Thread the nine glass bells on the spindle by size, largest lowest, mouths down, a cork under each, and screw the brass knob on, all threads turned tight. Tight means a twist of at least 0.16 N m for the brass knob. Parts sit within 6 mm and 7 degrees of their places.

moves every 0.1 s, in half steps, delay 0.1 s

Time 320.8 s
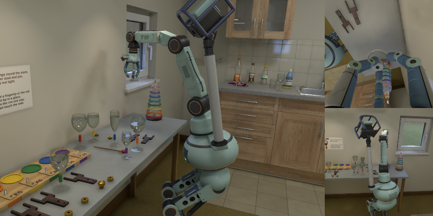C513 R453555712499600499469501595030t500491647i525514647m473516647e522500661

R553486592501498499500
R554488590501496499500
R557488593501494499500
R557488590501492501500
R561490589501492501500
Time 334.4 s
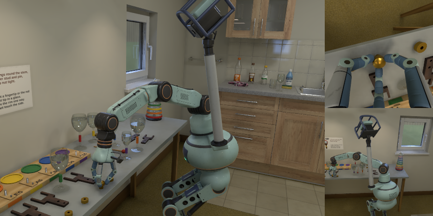C513 R441639506494598484411487456025t500479646i518511646m482510645e497557583

hold
Rm511494495
hold
hold
R501472501
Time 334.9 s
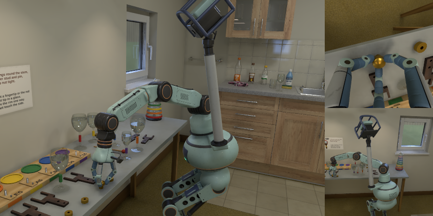C513 R441639506494598484411487456024t500480646i518510645m483510645e497557583

R500446506
R500430525500504500500
R500432551500510500500t500510495m512493494
R502436575500514500500t500512495i486491493m514492493
R502446589501516499500t500514494i484490492m516491492
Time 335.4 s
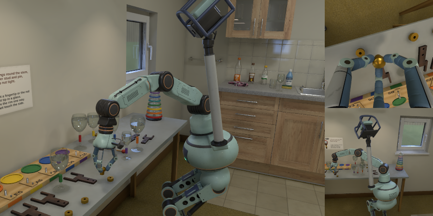C513 R441624514492598484409486460024t500480646i518510645m483510645e499545588

R502450598501516499500t500514493i483489491m517491491
R503454599500514500500
R505454598500514500500
R506454596501512499500
R506456596501510499500
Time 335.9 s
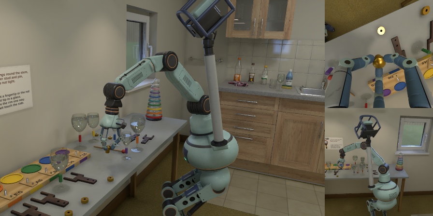C513 R442611540490598484405486473024t500480646i518510645m484510645e504522607

R507458598501510499500
R507456600501508499500
R509458599501506499500
R510460600503506500500
R513460600
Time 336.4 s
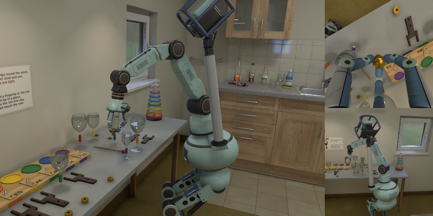C513 R444600567489598485403487480024t500480646i518510645m484510645e513508625

R514460599501502499500
R514462599501502499500
R513462600
R514464599
R516464600500498500500
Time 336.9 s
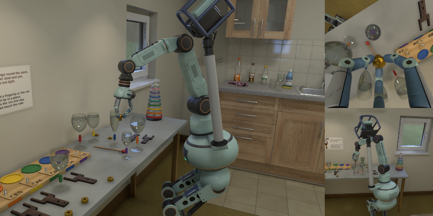C513 R448590594489598486403487482024t500480646i518510645m484510645e526499640

R517464602500496500500
R520466602501494499500
R519468600501492499500
R520470602503492500500
R520470602503492500500
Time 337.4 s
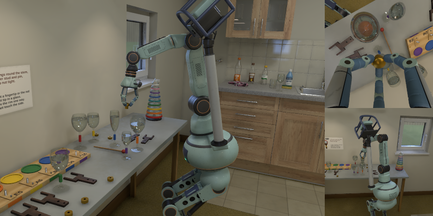C513 R454581621490598485404487477024t500480646i518510645m484510645e540494647

R520470602501490499500
R522470600501490499500
R520470602501490501500
R520470602501490501500
R522470603501490499500i483490491m516490491
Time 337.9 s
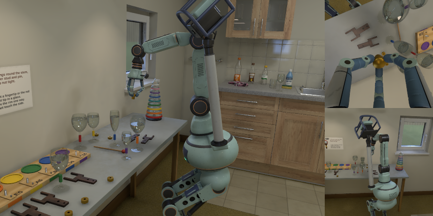C513 R460573648491598484406486469024t500480646i518510645m484510645e549493647

R522470603501490499500
R520470605501490499500
R519470603503492500500
R520470605503492500500
R522470603501490499500
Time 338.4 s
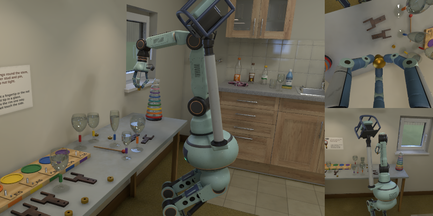C513 R466565676492598483409486461024t500480646i518510645m484510645e547493644

R520472605501490499500
R520472605501490499500
R520470605501490499500
R520472605503490500500
R522472603503490500500
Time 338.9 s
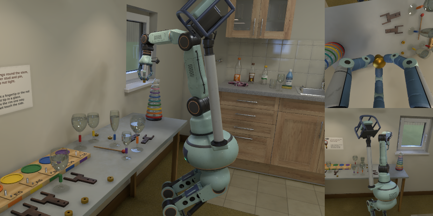C513 R472557703494598483413486453024t500480646i518510645m484510645e537495650

R522472603501492499500
R522476603
R523482605
R524486606500502500500
R523490605500506500500
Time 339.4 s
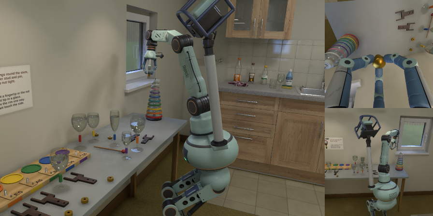C513 R479550731495598483415487449024t500480646i518510645m484510645e528499667

R522496603501512501500
R523502605503518500500
R524508603501524499500
R522514600500526500500
R516526578500522500500
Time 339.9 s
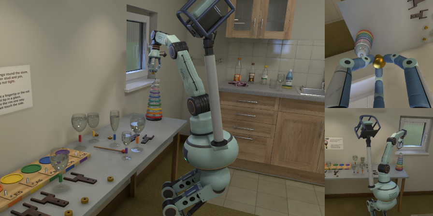C513 R485550759493598484408487463024t500480646i518510645m484510645e525510691

R511532551500514500500
R506520523503508500500
hold
R499500499
hold
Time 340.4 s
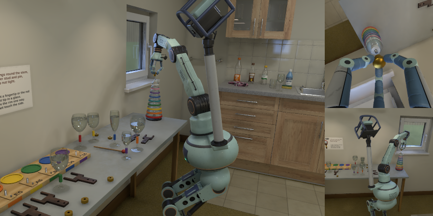C513 R487555769491599485405487471024t500480646i518510645m484510645e525516701

R500500500
hold
R503500497
R506504497
R506506497
R507506496
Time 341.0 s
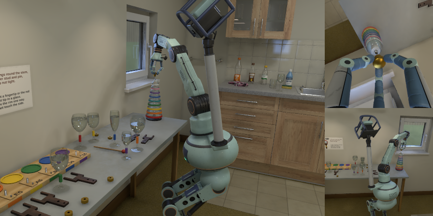C513 R487556769491599486405487471024t500480646i518510645m484510645e525516700

R507508496
R506508497
R504510499
R500510500
R500510500
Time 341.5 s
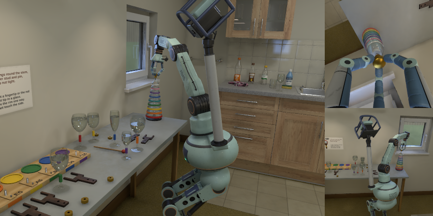C513 R489558768491599486405487471024t500480646i518510645m484510645e526514698

R500510500
R500508500
R500506500
R500500500t500513494i483488490m516489490
R501498501
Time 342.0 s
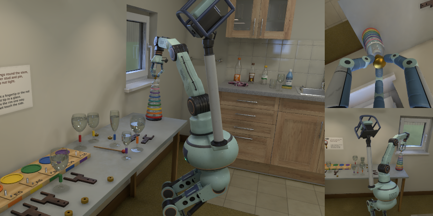C513 R489560768491599486405487471024t500481645i518511646m484510645e526513697

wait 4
R503500500t500511495i485490492m514491492
Rt500505498i494495497m506496497
Rt500499500i501500500m499500500
Rt500497500i502501500m498501500
Rt500495500i504502500m496502500
Rt500491501i506503500m493503501
Ri506503500m493503501
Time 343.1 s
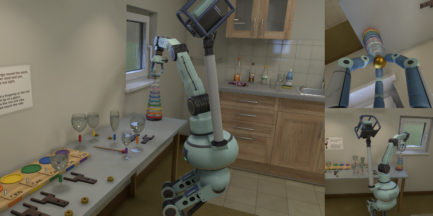C513 R489560768491599486405487471030t500478645i521512646m481512645e526513697

hold
hold
Rt500499500
hold
R500500500501500499500
R499500499507500496500
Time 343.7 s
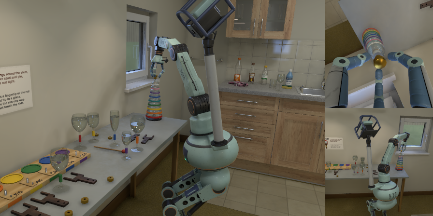C513 R489560768491599486405487471044t500470646i526515646m474515646e526513697

R497500497511500491500
R497500497514500491500
R499498499514500491500
R500498497514500491500
R499498499
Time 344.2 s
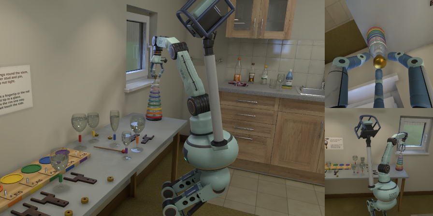C513 R489560768497600495405496470044t500470646i526515646m474515646e525511692

R499500499503500497500
R499502501501500499500
R500500500
Rt500503500i498498500m503498500
R500500500500504500500t500511500i490494500m510494500
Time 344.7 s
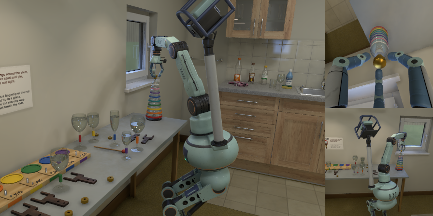C513 R489560768500600500405500470044t500470646i526515646m474515646e524509690

R500502500500508500500
R500500500500510500500t500511500i490494500m510494500
R500500500500510500500t500501499i497499498m503498498
R500500500500514500500t500505497i491495495m509495495
R500500500500520500500t500510494i485492491m515491491
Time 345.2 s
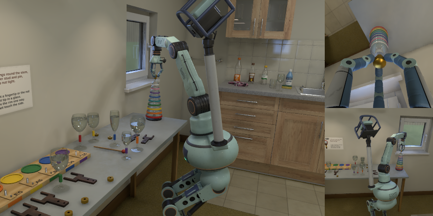C513 R489560768500600500403500477026t500480647i519511647m482511647e524509690

R500500500500546500500t500512494i483491490m516490490
R500498500500578500500i482492491
R500498500499598499500m516490491
R500498500499604499500t500513494i481491490m517490490
R500498500500602500500
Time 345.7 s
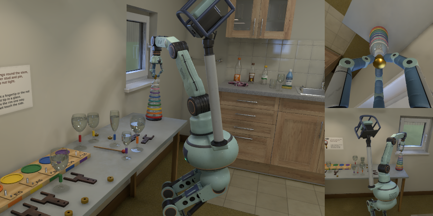C513 R489561768500600499405500530024t500481645i519510646m483510646e524509690

R500498500500602500500
R500498500500602500500i481492490
R499498501499602499500
R499498501500602497500
R500498503501602499500
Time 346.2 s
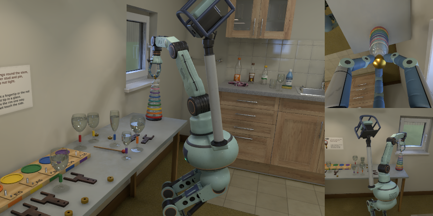C513 R489561767500600499469501595024t500481645i519509646m483509645e525509690

R500498503500602500500
R500498503500602500500
R500498503501602499500
R500498503501602499500
R500498503499602499500
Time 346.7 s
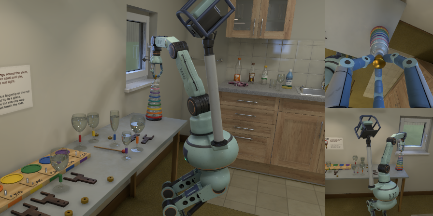C513 R488561767500600500559500580024t500480646i518509645m483509646e524509690

R501498504499602499500
R503498503501602499500
R503496503501604499500
R503496503501604499500t500514493i483492491m518492490
R503498503499604499500
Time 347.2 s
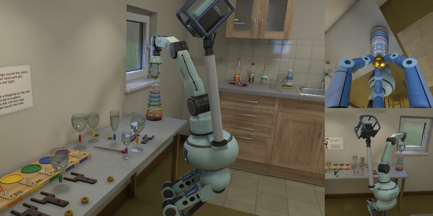C513 R488561767500600499600500499024t500481646i518510645m482508646e524509690

R503496503499600499500
R503496503500600497500
R503496500501568499500
R503496500500528500500
R504496501500506500500
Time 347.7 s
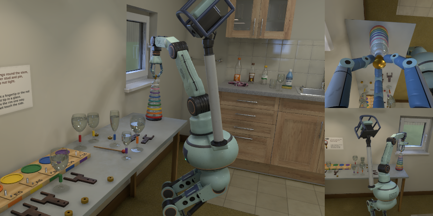C513 R488561768500600500564500423024t500481645i517510645m482509646e524509690

hold
R500500500500500500500
hold
hold
Ri484490491m519491490
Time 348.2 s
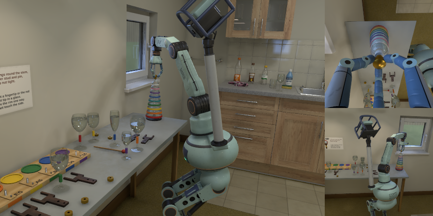C513 R488561768500600499562500421024t500481645i517511645m482509646e524509690

Rt500512494i485490492m518492490
R503498500500496500500t500506498i492495497m509496496
R503496500500492500500t500499500i500501500m499500500
R503496500500486500500t500498500i502501500m498501500
R503498500500482500500t500496500i504502500m497503500
R500500500500458500500t500494500i506503500m495504500
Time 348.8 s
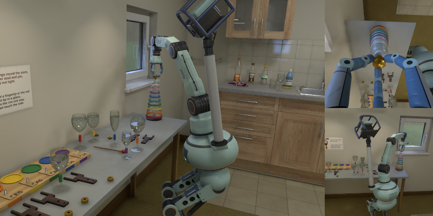C513 R488560768500600499566500425027t500479646i518512646m480509646e524509690

R500500500500422500500t500493500m495505500
R500500500501398501500t500495501i504502501
R500500500501392501500
R500500500500392500500
R500500500499392501500
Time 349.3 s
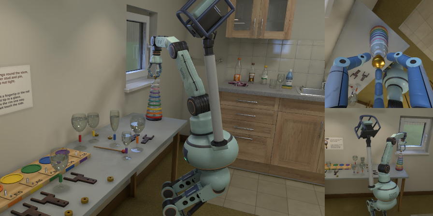C513 R489560768500600500599500487042t500471646i525515646m475515646e524509690

R500500500500392503500
R500500500501392501500m501500500
R500500500500392500500
R500500500500392500500
R500500500500390503500
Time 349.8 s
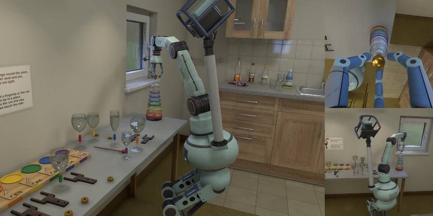C513 R488560768500600500564500576042t500471647i525515647m475515646e524509690

R500500500500390503500
R500500500500392500500
R500500500500394500500
R500500500500394500500
R500500500501394501500
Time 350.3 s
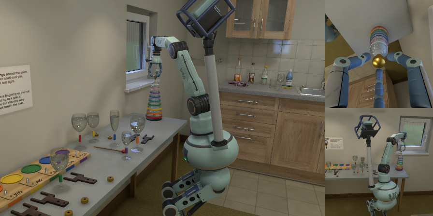C513 R488560768500600500469500595042t500471647i525515647m475515646e524509690

R500500500500392503500
R500500500499392501500
R500500500500392500500
R500500500501390501500
R499500499501392501500
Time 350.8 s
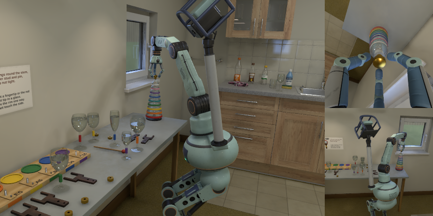C513 R489560768500600499403500525042t500471647i525515647m475515646e524509690

R500500500500392500500
R500500500500392500500
R500500500501392501500
R500500500501392501500
R500500500500392500500
